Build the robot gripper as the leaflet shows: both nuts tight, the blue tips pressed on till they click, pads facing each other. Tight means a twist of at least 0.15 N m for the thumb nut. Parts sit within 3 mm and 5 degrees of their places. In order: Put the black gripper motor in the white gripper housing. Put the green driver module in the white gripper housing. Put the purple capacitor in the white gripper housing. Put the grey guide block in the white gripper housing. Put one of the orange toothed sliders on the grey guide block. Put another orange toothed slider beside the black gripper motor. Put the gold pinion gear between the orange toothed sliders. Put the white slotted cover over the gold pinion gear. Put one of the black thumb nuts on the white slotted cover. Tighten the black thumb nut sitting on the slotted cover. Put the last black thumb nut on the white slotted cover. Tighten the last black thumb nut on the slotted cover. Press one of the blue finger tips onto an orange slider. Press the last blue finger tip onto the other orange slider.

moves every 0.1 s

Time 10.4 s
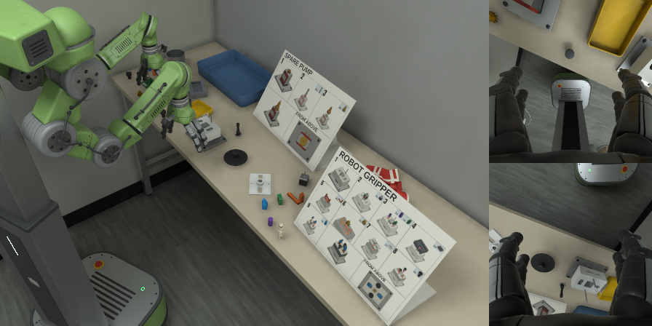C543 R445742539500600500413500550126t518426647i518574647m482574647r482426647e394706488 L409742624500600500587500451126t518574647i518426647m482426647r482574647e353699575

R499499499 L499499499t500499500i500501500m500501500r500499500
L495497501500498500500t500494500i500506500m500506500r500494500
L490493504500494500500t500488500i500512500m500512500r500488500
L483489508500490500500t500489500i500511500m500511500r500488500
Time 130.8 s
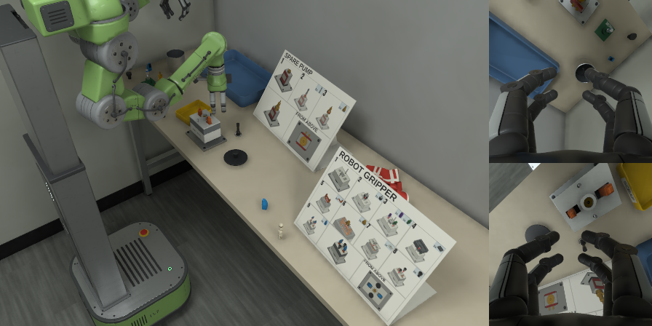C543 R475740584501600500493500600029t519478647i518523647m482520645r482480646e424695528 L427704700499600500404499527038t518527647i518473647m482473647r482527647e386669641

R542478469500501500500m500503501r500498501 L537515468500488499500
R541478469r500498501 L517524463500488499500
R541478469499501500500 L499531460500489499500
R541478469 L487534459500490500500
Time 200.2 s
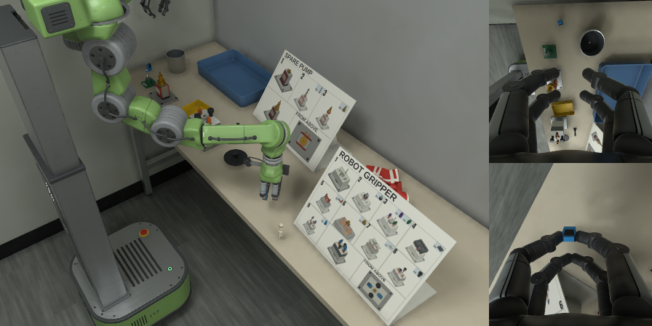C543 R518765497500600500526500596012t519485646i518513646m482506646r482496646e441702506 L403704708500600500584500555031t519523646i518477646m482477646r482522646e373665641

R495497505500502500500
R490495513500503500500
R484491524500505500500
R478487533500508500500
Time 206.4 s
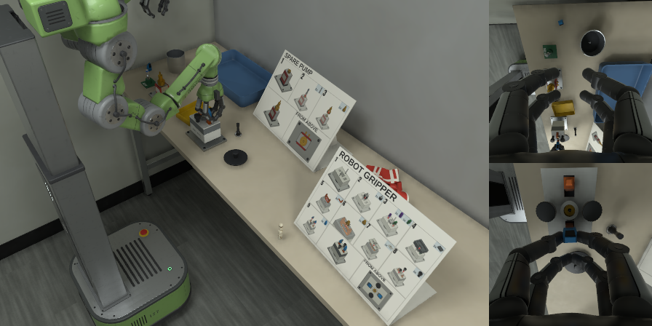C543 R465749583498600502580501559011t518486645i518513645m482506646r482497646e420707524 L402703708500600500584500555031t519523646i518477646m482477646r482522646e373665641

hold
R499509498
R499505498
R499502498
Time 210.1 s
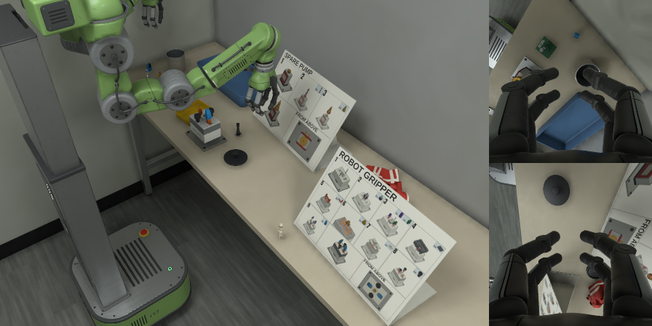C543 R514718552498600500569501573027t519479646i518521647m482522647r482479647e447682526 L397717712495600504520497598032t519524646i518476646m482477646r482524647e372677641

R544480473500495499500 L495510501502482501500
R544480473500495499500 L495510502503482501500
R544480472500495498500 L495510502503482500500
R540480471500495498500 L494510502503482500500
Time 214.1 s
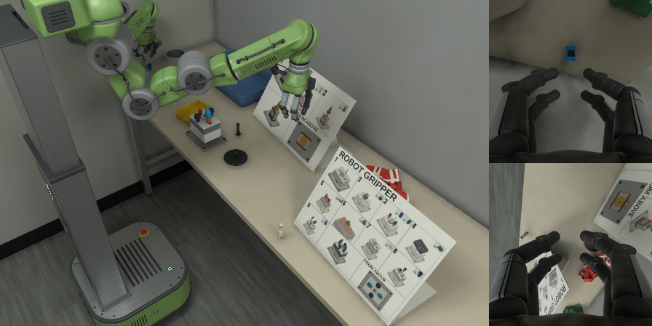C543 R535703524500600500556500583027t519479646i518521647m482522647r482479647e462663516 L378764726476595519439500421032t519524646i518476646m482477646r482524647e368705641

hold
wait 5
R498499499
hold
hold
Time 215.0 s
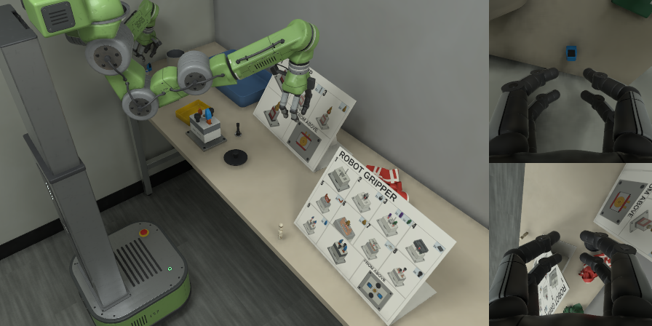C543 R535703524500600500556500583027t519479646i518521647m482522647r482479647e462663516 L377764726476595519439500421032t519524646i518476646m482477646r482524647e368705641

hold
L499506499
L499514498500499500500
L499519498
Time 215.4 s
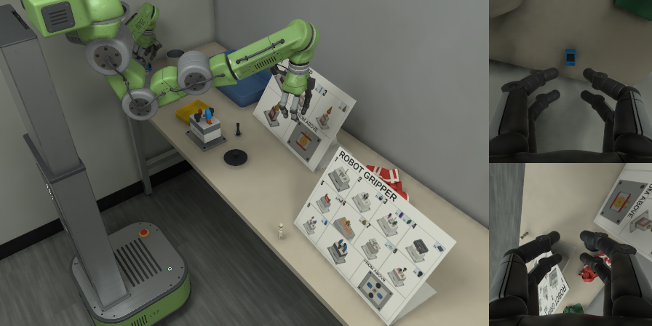C543 R535703524500600500556500583027t519479646i518521647m482522647r482479647e462663516 L377768726475595518439500420032t519524646i518476646m482477646r482524647e368705641

L500520499
L499519500
L499515499
L499507499
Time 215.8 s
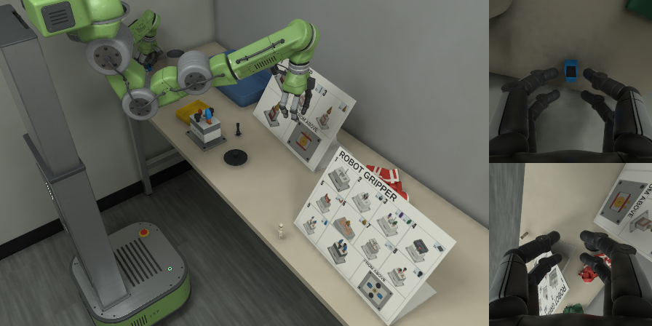C543 R535703524500600500556500583027t519479646i518521647m482522647r482479647e462663516 L377776726475595518439500420032t519524646i518476646m482477646r482524647e368705642

R499500499
hold
Lt500498500i500502500m500502500r500497500
Lt500496500i500504500m500504500r500495500
Lr500495500
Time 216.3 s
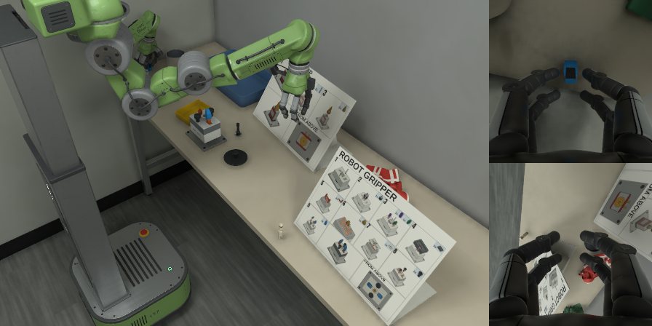C543 R535704524500600500556500583027t519479646i518521647m482522647r482479647e462664516 L377776726476595519439500420029t519522646i518478646m482478646r482522647e368705642

Lt500496500i500504500m500504500r500495500
Lt500496500i500504500m500504500r500495500
Lt500496500i500504500m500504500r500495500
Lt500496500i500504500m500504500r500495500
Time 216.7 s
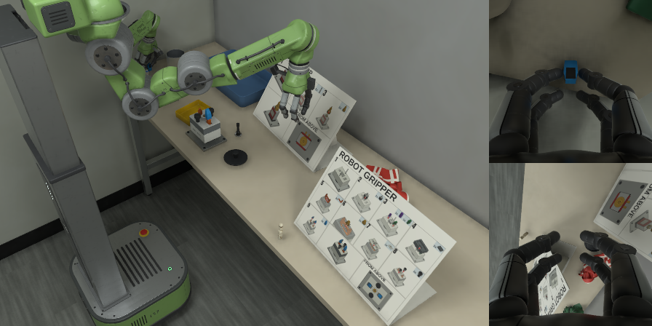C543 R535704524500600500556500583027t519479646i518521647m482522647r482479647e462664516 L377776726476595519439500421019t519517646i518482646m482483646r482516647e368705642

Lt500496500i500504500m500504500r500495500
Lt499496500i500504500m500504500r500495500
Lt499501500i500499500m500504500r500495500
L500500499m500504500r500495500
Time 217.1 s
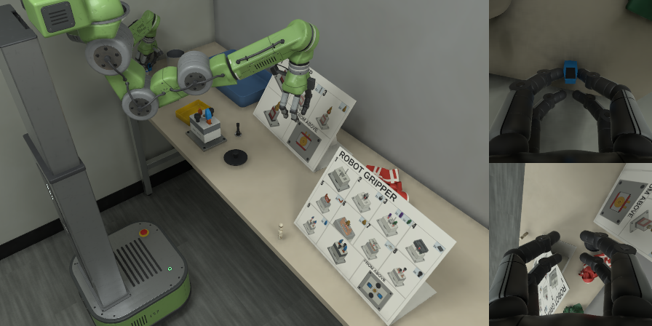C543 R535704524500600500556500583027t519479646i518521647m482522647r482479647e462664516 L377776726476595519439500421016t518515647i518483647m482487646r482510647e368705642

Lm500504500r500495500
Lm500504500r500495500
L499499499m500504500
Lm500504500
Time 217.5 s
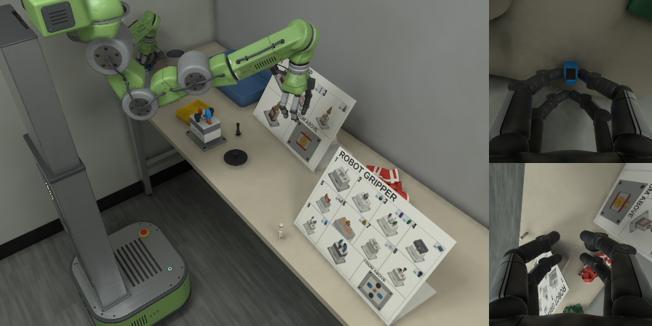C543 R535704524500600500556500583027t519479646i518521647m482522647r482479647e462664516 L377776726476595519439500421018t518517646i518483646m482491647r482505647e368705642

Lt500499500i500501500m500501500r500497499
Lt500492497i500511496m500511495r500488494
Lt500498500i500502500m500503499r500498499
Lt500499500i500503499m500505498r500495498
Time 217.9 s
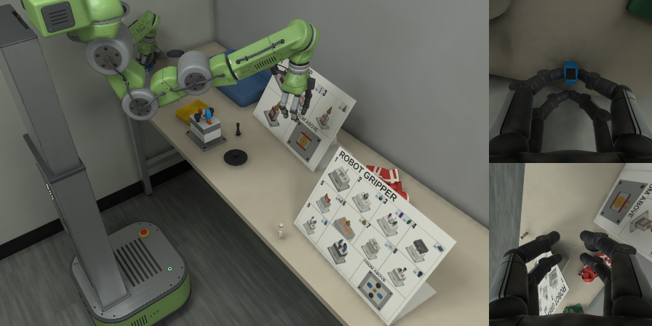C543 R535704524500600500556500583027t519479646i518521647m482522647r482479647e462664516 L377776726476595519439500421015t518515646i518484646m482492647r482505647e368705642

Lt500492497i500512495m500514493r500486493
Lt500484493i500522490m500523487r500476486
Lt500482492i500524489m500526485r500474484
L499498499r500474484
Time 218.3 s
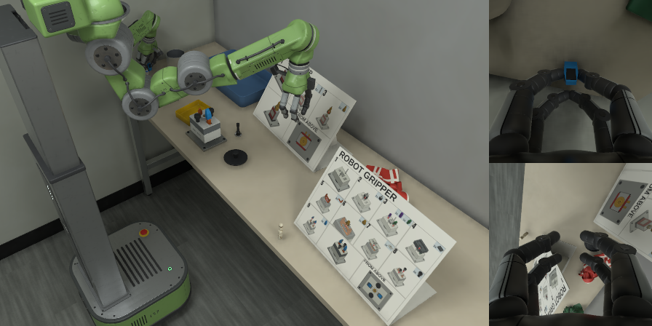C543 R535704524500600500556500583027t519479646i518521647m482522647r482479647e462664516 L377776726476595519439500421012t518514646i518485645m482493646r482503646e368705642

L499493499
L499487499500501501500
L500480499
L500475499500500500500
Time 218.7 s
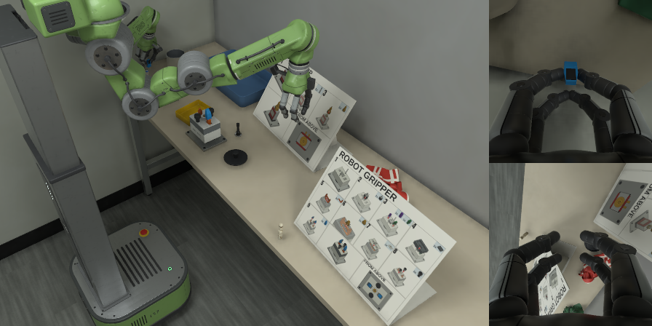C543 R535704524500600500556500583027t519479646i518521647m482522647r482479647e462664516 L377770726475595519439500421012t518514646i518485645m482493646r482503646e368706641

L500478499500499499500
L499484500
L499491500
hold
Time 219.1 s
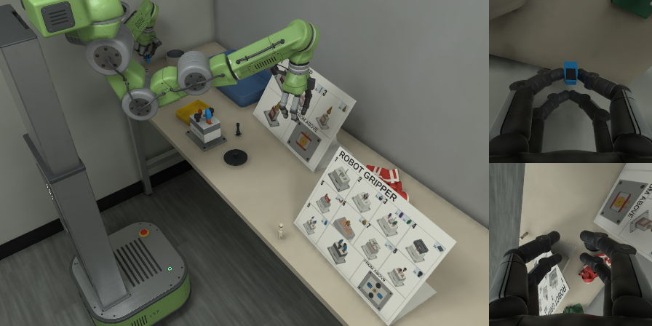C543 R535704524500600500556500583027t519479646i518521647m482522647r482479647e462664516 L377764726476595519439500421012t518514646i518485645m482493646r482503646e368705641

hold
hold
L505497493499501500500
L512494487499502499500
L522490479498503498500
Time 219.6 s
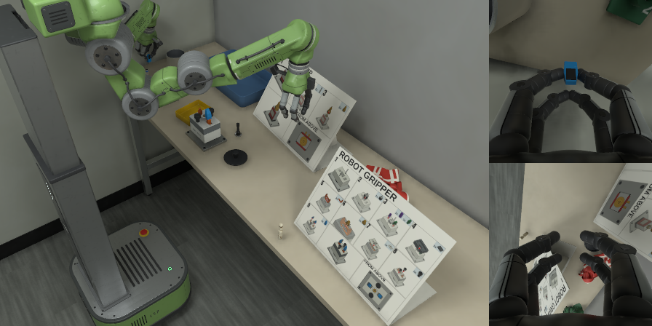C543 R535704524500600500556500583027t519479646i518521647m482522647r482479647e462664516 L380763723476595518438500422012t518514646i518485645m482493646r482503646e368706639

L531485472496504498500
L535484468496505498500
L537484466496506497500
L537484465495506497500
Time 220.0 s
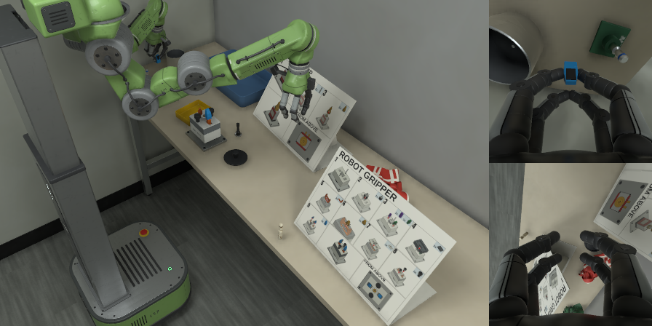C543 R535704524500600500556500583027t519479646i518521647m482522647r482479647e462664516 L395757710481597515432498427012t518514646i518485645m482493646r482503646e372708632

L537483466495505497500
L537483466495505497500
L537484466495506497500
L538484466495506496500
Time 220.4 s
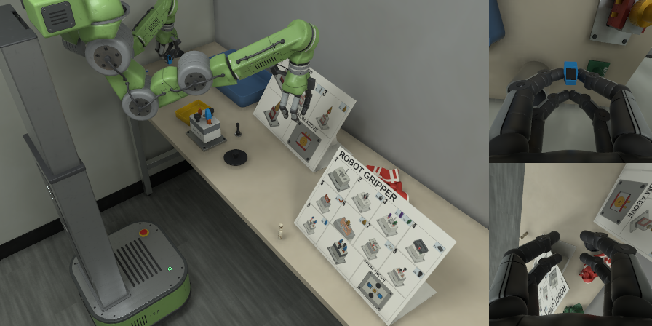C543 R535704524500600500556500583027t519479646i518521647m482522647r482479647e462664516 L411750695486598511426497433012t518514646i518485645m482493646r482503646e376708627

L538483466496505496500
L537483466496505497500
L537483467496506497500
L537484466496506496500
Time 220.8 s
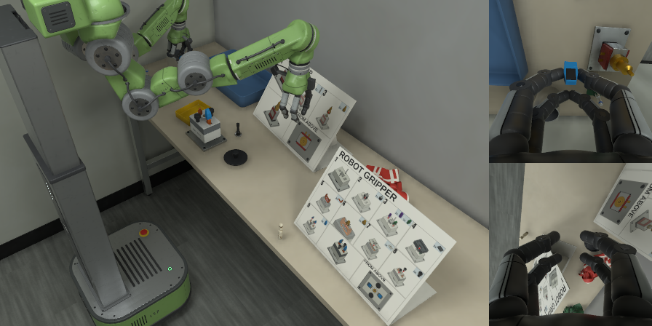C543 R535704524500600500556500583027t519479646i518521647m482522647r482479647e462664516 L426743681491599507421497438012t518514646i518485645m482493646r482503646e382705623

L536484466496506496500
L535484468496506496500
L532484470496505496500
L524488477497504497500
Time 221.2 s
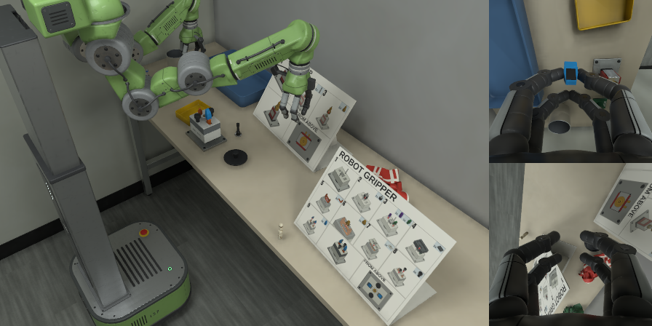C543 R535704524500600500556500583027t519479646i518521647m482522647r482479647e462664516 L443736665497600502416499446012t518514646i518485645m482493646r482503646e388701619

L515492485498503498500
L507495493
L501498498e496482496
hold
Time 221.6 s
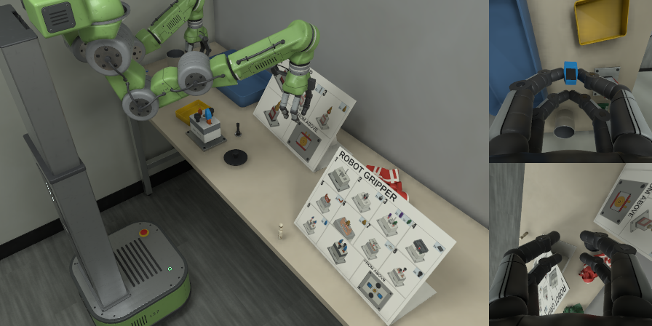C543 R535704524500600500556500583027t519479646i518521647m482522647r482479647e462664516 L448734661499600500414499449012t518514646i518485645m482493646r482503646e390699619

hold
hold
hold
L498499500
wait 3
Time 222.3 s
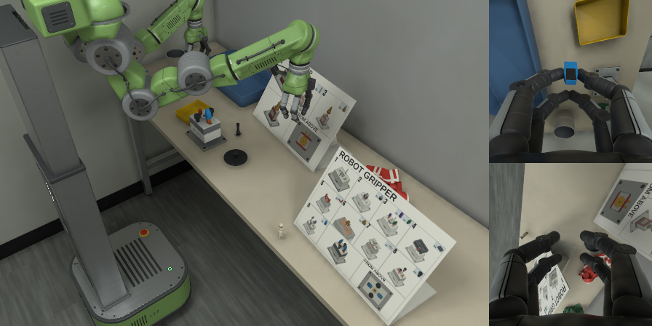C543 R535704524500600500556500583027t519479646i518521647m482522647r482479647e462664516 L448734661499600500414499449012t518514646i518485645m482493646r482503646e390699619

L498499500 B493495500
B480487500
B467478501
B459473501
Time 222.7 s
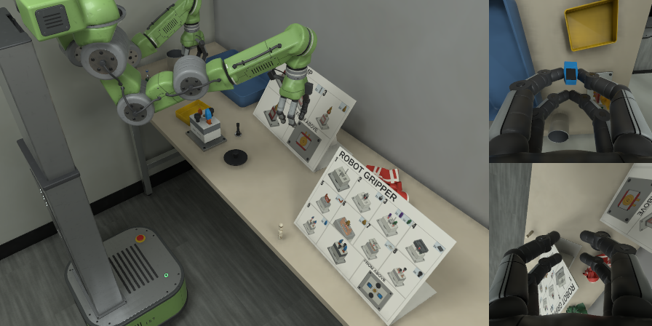C543 R532704515500600499555501583027t519479646i518521647m482522647r482479647e458663507 L444735652499600499414499448012t518514646i518485645m482493646r482503646e386699610

B456471500
B459473500
B467478500
B480487500
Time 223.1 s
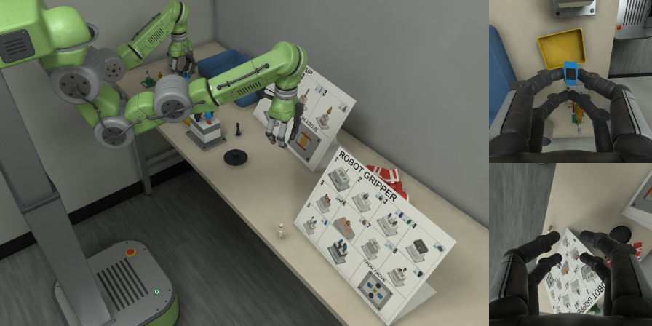C543 R524703492500600501556499583027t519479646i518521647m482522647r482479647e451664488 L436733629499600501414500449012t518514646i518485645m482493646r482503646e379699590

hold
hold
hold
hold
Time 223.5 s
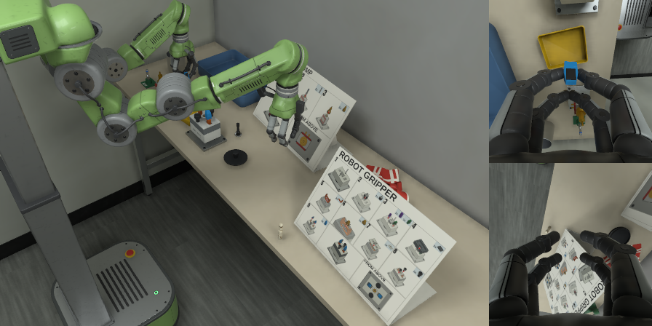C543 R525704497500600499555501583027t519479646i518521647m482522647r482479647e451664487 L437735633499600499414499448012t518514646i518485645m482493646r482503646e378699589

hold
hold
hold
hold
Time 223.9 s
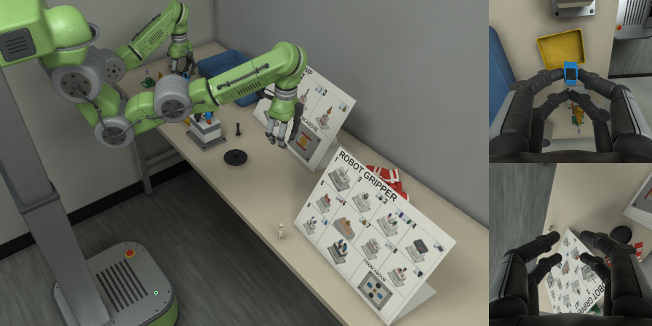C543 R524703493500600500556500583027t519479646i518521647m482522647r482479647e450664486 L436733630499600500414499449012t518514646i518485645m482493646r482503646e378699588

hold
hold
L502502493502499501500
L507503481504498503500
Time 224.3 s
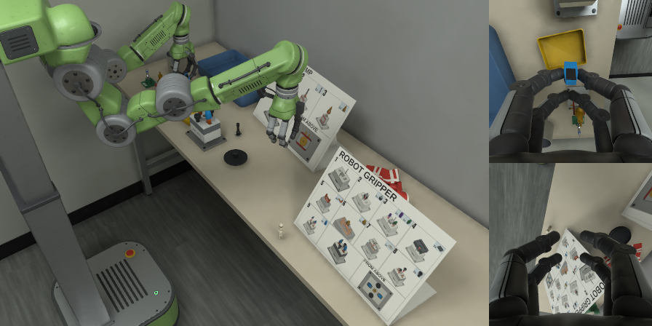C543 R524704495500600500555500583027t519479646i518521647m482522647r482479647e451664486 L438735629498600502415499448012t518514646i518485645m482493646r482503646e379699588

L514506467508496506500
L521509457510495509500
L524511454511495510500
L523512457511495508500
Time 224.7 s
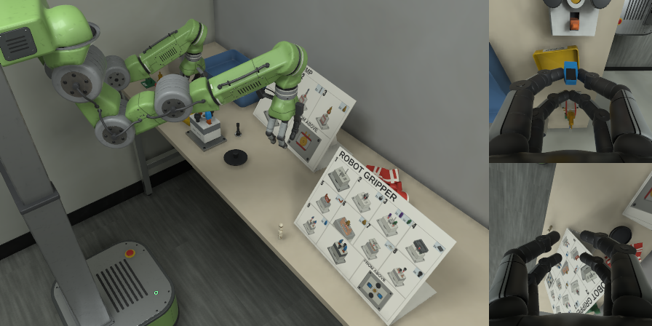C543 R524704494500600500556500583027t519479646i518521647m482522647r482479647e450664486 L446739611484597516419497441012t518514646i518485645m482493646r482503646e385700578

L516512469508497505500
L508510483505498503500
L501505494
L498501498
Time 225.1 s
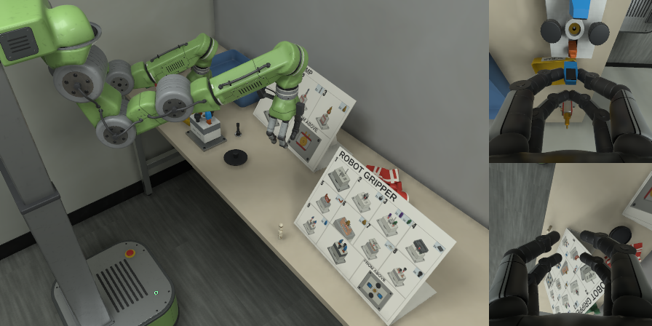C543 R524704494500600500555500583027t519479646i518521647m482522647r482479647e450664486 L450743605479595523421498439012t518514646i518485645m482493646r482503646e389701572

Lt501483491i500523490
hold
hold
hold
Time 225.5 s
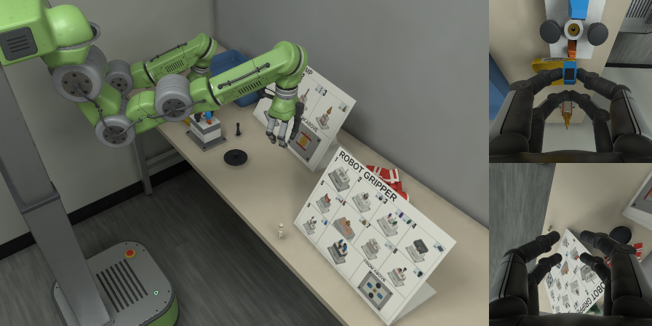C543 R524704494500600500556500583027t519479646i518521647m482522647r482479647e450664486 L450743604480595522421498439012t519513645i518485646m482493646r482503646e389701572

L500499496501502499500t500481491i500529486m500530482r500470481
L501499492502504499500t499473484i500540475m500539471r500461469
L501500493t499472483i500541474m500541469r500459467
L499501498501501500500
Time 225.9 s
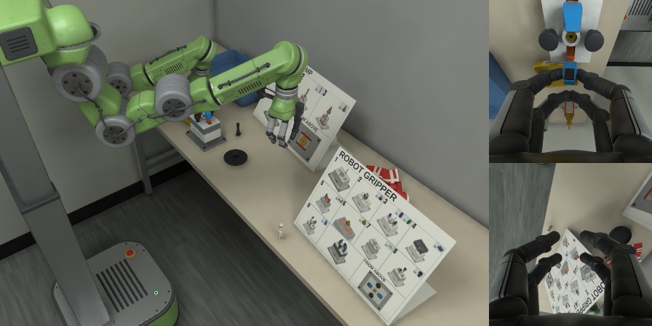C543 R524704494500600500556500583027t519479646i518521647m482522647r482479647e450663486 L451743602481595525419499442011t518512645i518485646m482494646r482503646e389702571

L499503500e500498500
L499504500e500498501
L498504500
L498505500
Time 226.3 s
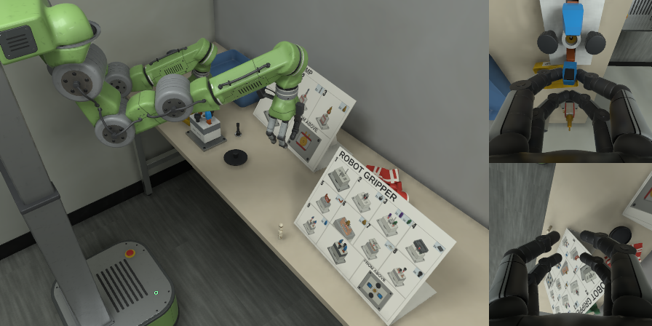C543 R524704494500600500555500583027t519479646i518521647m482522647r482479647e450663486 L451745602481595525419499442011t518512645i518485646m482494646r482503646e389702571

L498505500
L498504500
hold
hold
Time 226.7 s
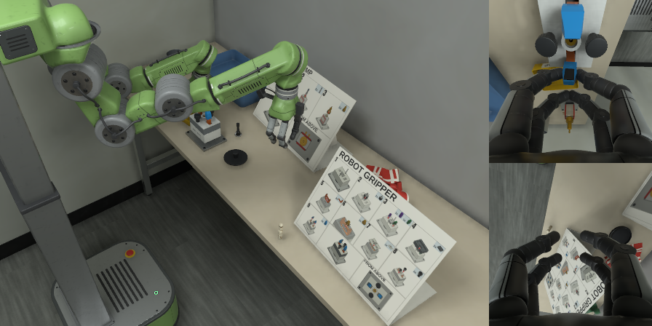C543 R524704494500600500556500583027t519479646i518521647m482522647r482479647e450663486 L451747602481595525419499442011t518512645i518485646m482494646r482503646e388703570

R498499500
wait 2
L498500500t501473484i500541473
L499502500
L499503500
L498505500
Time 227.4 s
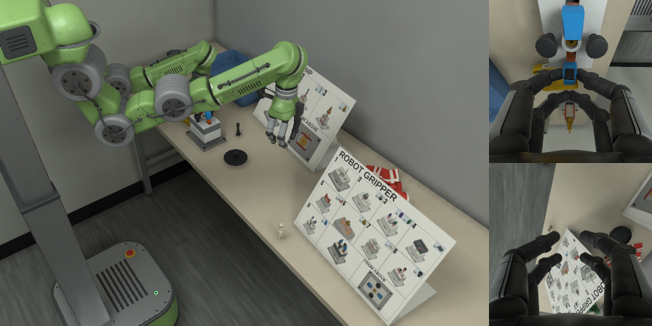C543 R524704494500600500556500583027t519479646i518521647m482522647r482479647e450663486 L451747602482595525419500442011t519512645i518485646m482494646r482503646e388703570

L498508500
L498510500
L498511501
L498512501
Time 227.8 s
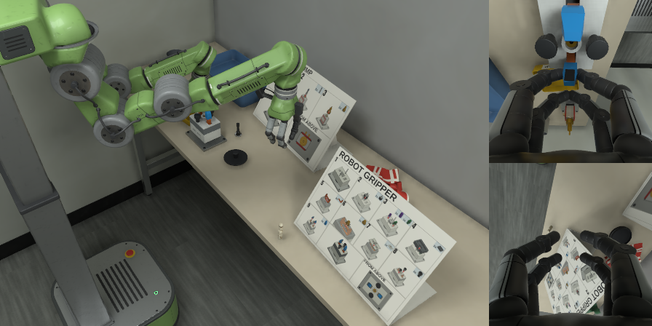C543 R524703494500600500555500583027t519479646i518521647m482522647r482479647e451663486 L451748602483595525419501442011t518513644i518486645m482494646r482503646e388704571

hold
L498511500
L498508500
L498504500
